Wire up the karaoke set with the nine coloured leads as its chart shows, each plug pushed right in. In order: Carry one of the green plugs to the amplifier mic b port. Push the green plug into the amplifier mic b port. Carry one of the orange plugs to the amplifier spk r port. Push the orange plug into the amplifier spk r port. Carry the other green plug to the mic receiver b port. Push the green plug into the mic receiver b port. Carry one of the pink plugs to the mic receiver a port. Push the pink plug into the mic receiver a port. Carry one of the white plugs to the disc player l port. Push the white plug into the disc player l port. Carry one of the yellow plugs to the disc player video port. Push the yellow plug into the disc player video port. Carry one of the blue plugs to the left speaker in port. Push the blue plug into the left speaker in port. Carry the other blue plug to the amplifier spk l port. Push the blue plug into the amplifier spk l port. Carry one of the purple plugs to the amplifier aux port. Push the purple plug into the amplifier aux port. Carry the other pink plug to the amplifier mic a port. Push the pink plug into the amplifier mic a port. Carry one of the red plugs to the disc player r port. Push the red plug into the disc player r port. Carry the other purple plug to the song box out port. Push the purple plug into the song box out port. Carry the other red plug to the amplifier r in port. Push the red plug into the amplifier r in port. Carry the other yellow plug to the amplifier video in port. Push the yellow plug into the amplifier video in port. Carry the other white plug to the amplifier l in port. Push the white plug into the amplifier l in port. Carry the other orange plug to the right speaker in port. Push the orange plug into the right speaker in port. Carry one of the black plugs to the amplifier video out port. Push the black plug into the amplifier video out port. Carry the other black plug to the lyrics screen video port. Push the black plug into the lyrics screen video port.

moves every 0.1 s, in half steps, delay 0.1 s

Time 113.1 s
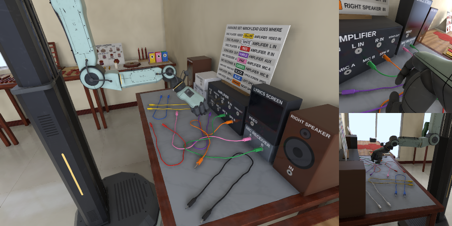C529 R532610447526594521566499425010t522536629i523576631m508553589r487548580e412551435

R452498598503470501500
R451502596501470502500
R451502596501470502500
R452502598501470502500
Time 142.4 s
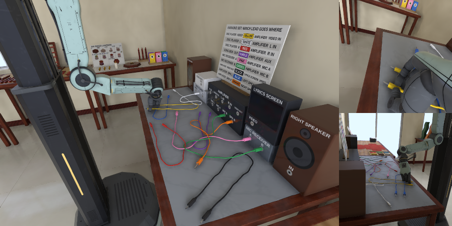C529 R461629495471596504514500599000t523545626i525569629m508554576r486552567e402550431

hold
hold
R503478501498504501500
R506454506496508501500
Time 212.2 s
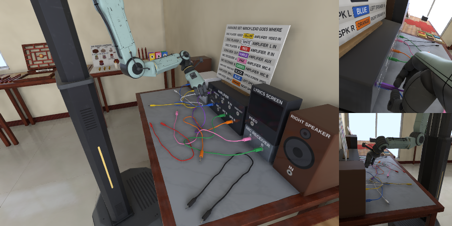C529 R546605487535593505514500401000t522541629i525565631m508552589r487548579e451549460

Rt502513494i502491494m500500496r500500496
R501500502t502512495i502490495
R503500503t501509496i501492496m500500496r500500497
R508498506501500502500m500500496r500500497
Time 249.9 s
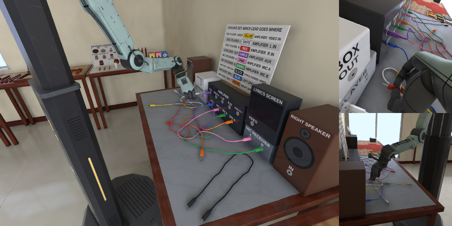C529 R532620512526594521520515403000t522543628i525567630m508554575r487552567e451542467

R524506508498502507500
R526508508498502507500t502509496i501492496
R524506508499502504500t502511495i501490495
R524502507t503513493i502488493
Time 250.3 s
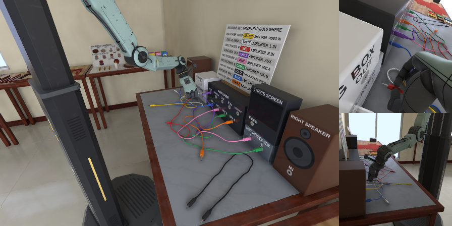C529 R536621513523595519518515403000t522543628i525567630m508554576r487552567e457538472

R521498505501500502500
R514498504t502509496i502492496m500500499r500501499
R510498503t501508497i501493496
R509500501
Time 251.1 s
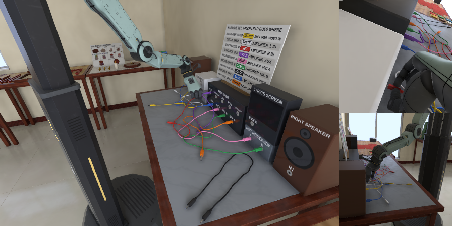C529 R542622515523595519518515403000t522543628i525567630m508554576r487552567e462534476

R510498503501500496500t503512494i502489494
R507498502t503514492i503487492
R504498501501500497500t503516492i503485491
Rt504517490i503483489
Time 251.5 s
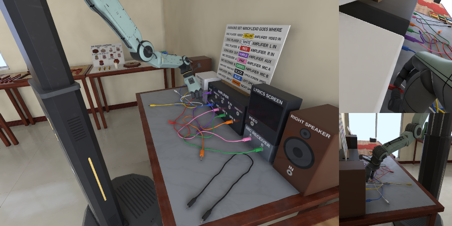C529 R543621515526595519518515403000t522543628i526567630m508554576r487551567e462534477

Rt504518490
Rt503511494i501489493
Rt501502499i502497498
R500500500t501499500i502500500
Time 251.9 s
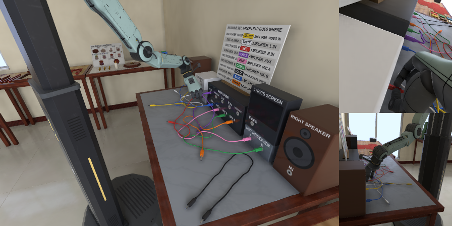C529 R543621516527594520518515403000t521544628i525567630m508554576r487551567e462534476

R500500500i501501500
R497502499500502500500t501499500i501501500
R489504498499504496500t500499500i500502500
R479506495500504494500t500495500i501505500
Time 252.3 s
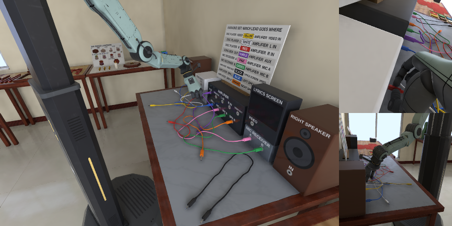C529 R543621515527594520517515403000t522542628i526568631m508554576r487551567e462534476

R476506493502506493500t500493501i500508500m500499505r500498505
R483504493500506494500t500495501i498506500m500499507r500497507
R493502498t501499500i498503500m500500507r500497508
R498502501t500502500i497500500m499500507r500499507
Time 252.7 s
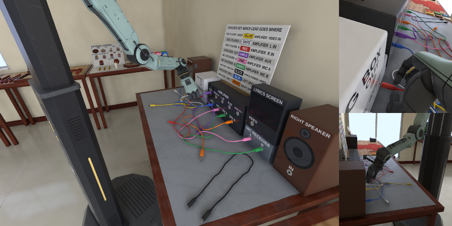C529 R539622514532593519514515402009t522536629i526576631m508553580r487549572e458537474

Rm499499506r500500505
Ri499499500m500499505
Rt500502500i500497500r500500502
Rt500503500i500495500r500500501
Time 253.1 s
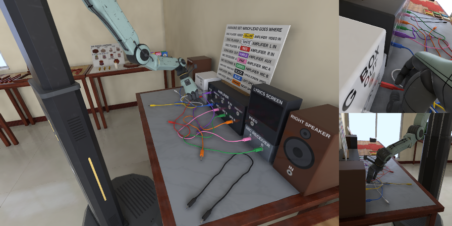C529 R539623514533593518514514402007t522538629i524576631m508552588r487548579e458537474

Rt500503500i500495500m500500501
Rt500503500i501495500
Rt500503500i501495500
Rt500503500i501495500
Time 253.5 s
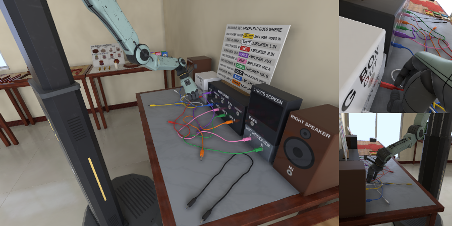C529 R539623514533593518514514402001t522541629i524570631m508552589r487548580e458537474

Rt500503500i500495500
Rt500504500i500495500
R502498499502500499500t500501499i500498499
R505498502t501510495i502490494m500500497r500500497
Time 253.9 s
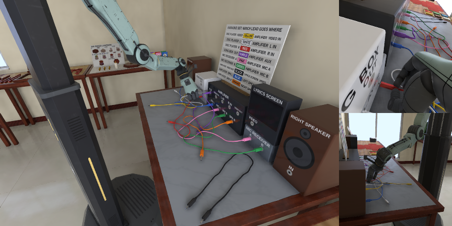C529 R539622514533593518514514402000t522543629i525566631m508552590r487548580e458537474

R508498504t503518490i504483489m500499496r500500496
R512496504t503521488i504480487
R515496505m500500496r500500496
R518494509i504481488m500500496
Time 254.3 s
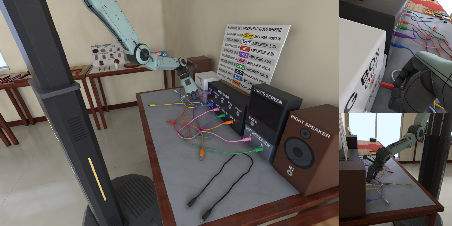C529 R540622514533593519514515402000t521545628i525564630m508552586r487548576e458536474

R520494510501498497500t505519489m500500496r500500497
R523494511m500500496r500501497
R521494512
Rm500500496r500501497
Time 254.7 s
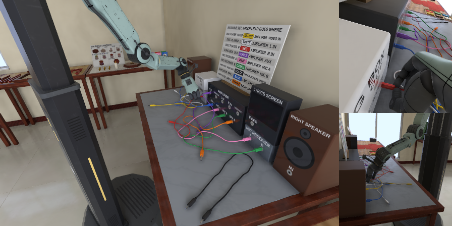C529 R541622515533593519514515402000t520546628i525564630m508552581r487549572e459535475

R516494509
R506498504m500501497r500501497
R501500502
R500500500
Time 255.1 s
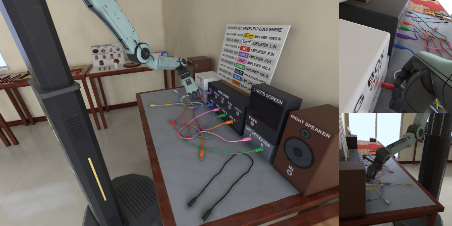C529 R541622515534592519514515402000t520546628i525564630m508552577r487550569e459536475

Rm500501499r500502499
hold
hold
Rt504518490i504483489m500500501r500500501
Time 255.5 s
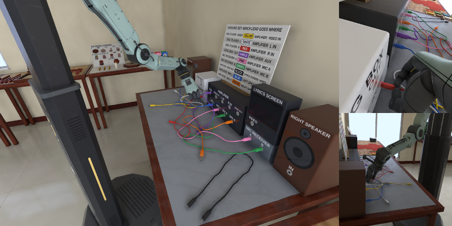C529 R541622515533592519514515402000t521546628i525564630m508554576r487552567e458536474

Rt503510494i502491494m500499505r500498504
Rt502499499i500503499m500498509r500497509
Rt502494500i499509500m500499509r500499508
Rt501493501i498510501m500500508r500499507
Rt501494501i498508500m500501506r500499505
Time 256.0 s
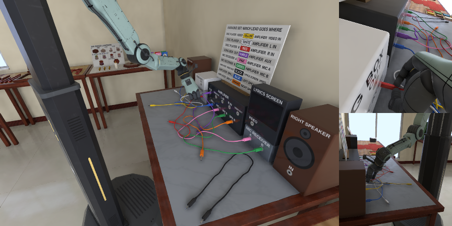C529 R541622515533592519514515402000t522544628i525568630m508552584r487549575e458536474

Rt500498501i499502500m500500503
hold
R495498498t500501500i500499500
R481490494i500499500
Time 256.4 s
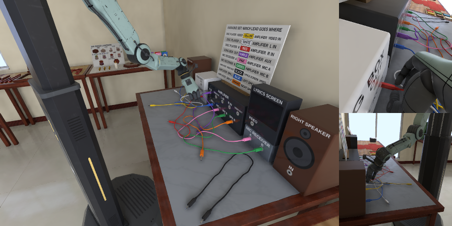C529 R541622515533592519514515402006t522538629i524574630m508552589r487548580e458536474

R468482488498496501500
R461470480498492501500
R460464470498486501500
R469460460497474503500
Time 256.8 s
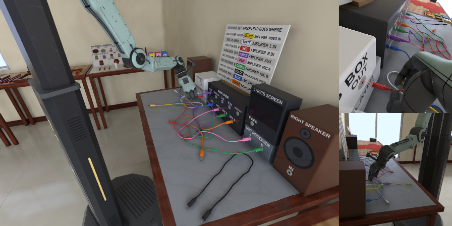C529 R536619513533593519516515402005t522539629i524574631m508552589r487548580e451541468

R479456452493466505500
R487454445490458501500
R491454438489452500500
R493460432487448500500
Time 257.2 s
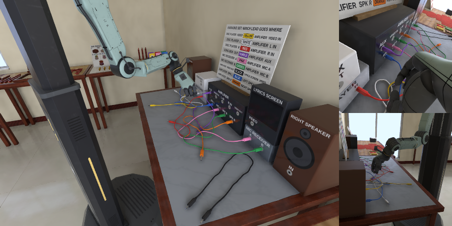C529 R529608502525594523541511409005t522539629i524574631m508552589r487548580e439548453

R496470427487444500500
R498486429489446500500
R500502434491448499500
R502512440493450498500
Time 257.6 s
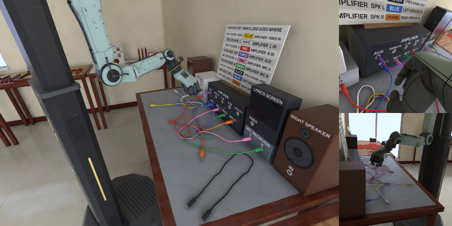C529 R528602487514596523574505433005t522539629i524574631m508552589r487548580e426550439

R504518444495454498500
R505522447495458498500
R506526451495462498500
R506530456495464498500
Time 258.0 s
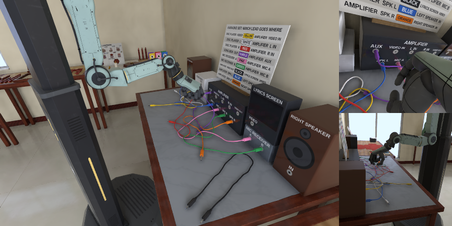C529 R528605474506597522593502464005t522539629i524574631m508552589r487548580e416550433

R505536465497468497500
R503544471497474499500
R502544480497484499500
R501538491
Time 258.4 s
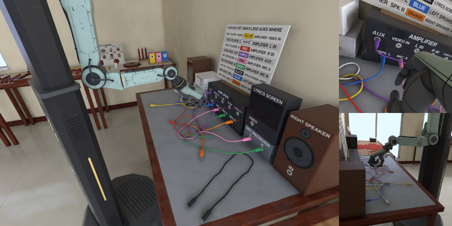C529 R529613466502598520599501488005t522539629i524574631m508552589r487548580e414550434

R499526496500498500500
hold
R500500500
hold
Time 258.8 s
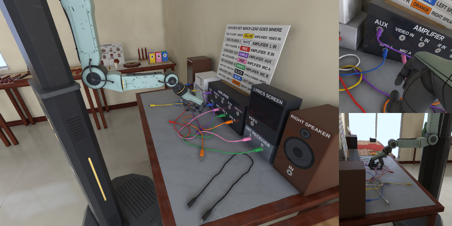C529 R529619465501598520600501492005t522539629i524574631m508552589r487548580e414550434

hold
R501506515499492498500
R499516528499482498500
R500524530500482500500
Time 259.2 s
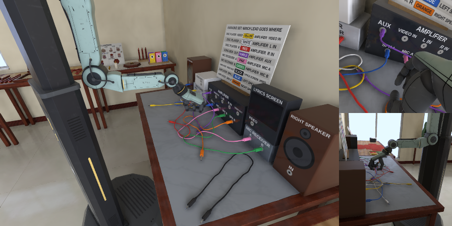C529 R529620466501598520600500494005t522539629i524574631m508552589r487548580e415550434

R500528523500486500500
R500528513499492498500
R498526505500496500500
R499520503
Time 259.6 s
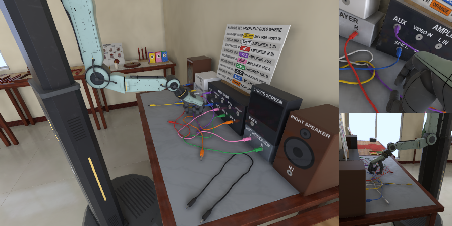C529 R529626471499598519600500505005t522539629i524574631m508552589r487548580e417550435

R500514500
hold
R500502500
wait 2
Rt500502500i501497500
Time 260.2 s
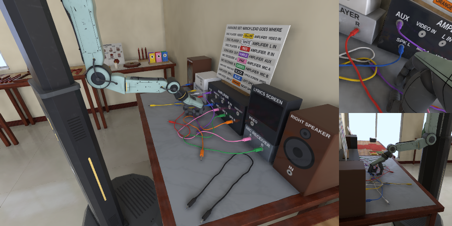C529 R529629471499598520600500506004t523539628i524574630m508552589r487548580e418550435

R500504500t500503500i501495500
Rt500503500
R500506500t499503500i500495500
Ri500495501
Rt499502501
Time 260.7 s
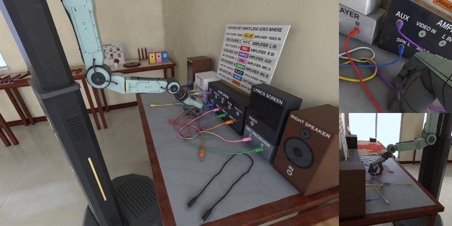C529 R529629471499598520600500506000t523542628i525568630m508552589r487548580e419550435

Rt500503501i500496500
Rt500503501i500495500
Rt500504500i501495499
Ri501495499
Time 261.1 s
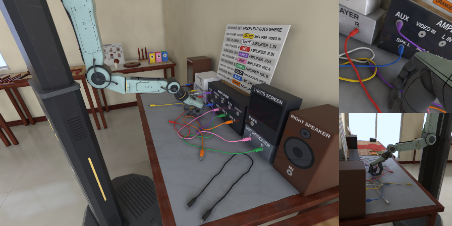C529 R529629471499598520600499506000t522545628i525564631m508552589r487548580e419550435

R498506501t501503499i501496498r500500499
Rt501510495i502489494m500500497r500500497
Rt503518490i504483488m500500496r500500496
Rt503520489i504482487
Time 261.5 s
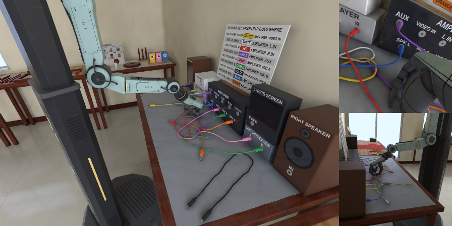C529 R529629471499598520600500506000t522547628i526561630m508552587r487549578e419550435

Ri504483488m500500496r500500497
Rm500500496r500500497
Rm500500496r500500497
R499494496m500500496r500501497
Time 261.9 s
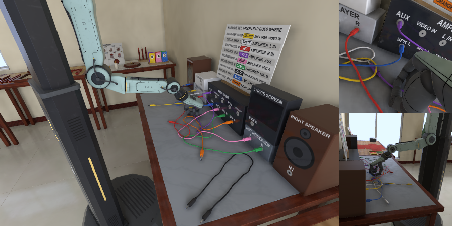C529 R529629471499598520600500506000t522548627i526560629m508552582r487549574e419550435

R495486493m500500496r500501497
R490482482t503518490m500500496r500501497
R481486469t503515493i503486491m500501497r500501497
R476492462t502510495i502489493m500501497r500501497
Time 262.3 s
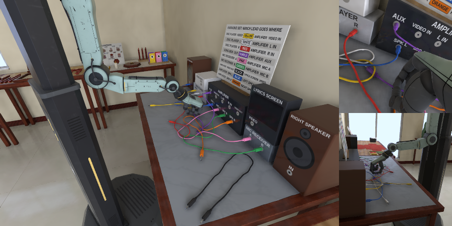C529 R527626468499598519600500506000t522548627i526560630m509552577r487550570e416550435

R475496460t502508497i502492495m500501498r500501497
R477502464t502509496i502491494m500501499r500501498
R483508470r500501499
R488512479t502508496
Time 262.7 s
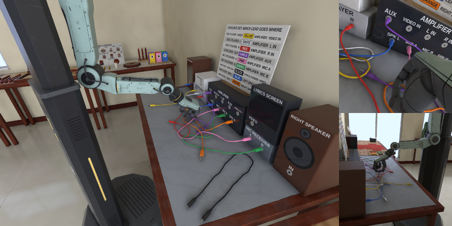C529 R522626460499598520600500506000t522548628i525561630m509554575r487551567e410550435

R493516487
R495514493
hold
hold
